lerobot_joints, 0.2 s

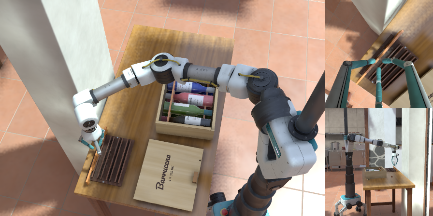R joints 75 39 -85 51 -98 76 27, 675 -327 90, 4 -2 -100, -97 24 -4, 25, tips 0 -19 200, 16 10 200, -16 9 200. Torso joints 475. Base. Camera 480 450 1611, -8 -52 -85, -98 19 -3
{"j1.pos": 74.6, "j2.pos": 39.4, "j3.pos": -85.4, "j4.pos": 51.2, "j5.pos": -98.1, "j6.pos": 76.3, "j7.pos": 26.6, "grip.pos": 14, "thumb_x.pos": 0.0, "thumb_y.pos": -18.9, "thumb_z.pos": 199.8, "index_x.pos": 16.0, "index_y.pos": 9.6, "index_z.pos": 199.6, "middle_x.pos": -16.2, "middle_y.pos": 9.0, "middle_z.pos": 199.9, "t1.pos": 475.2, "forward.pos": 0.0, "left.pos": 0.0, "turn_left.pos": 0.0}

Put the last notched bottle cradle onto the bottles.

{"j1.pos": 74.3, "j2.pos": 35.9, "j3.pos": -84.4, "j4.pos": 44.5, "j5.pos": -96.3, "j6.pos": 77.9, "j7.pos": 32.3, "grip.pos": 14, "thumb_x.pos": 0.0, "thumb_y.pos": -19.1, "thumb_z.pos": 199.8, "index_x.pos": 16.3, "index_y.pos": 9.7, "index_z.pos": 199.7, "middle_x.pos": -16.5, "middle_y.pos": 9.1, "middle_z.pos": 200.0, "t1.pos": 475.2, "forward.pos": 0.0, "left.pos": 0.1, "turn_left.pos": 0.0}
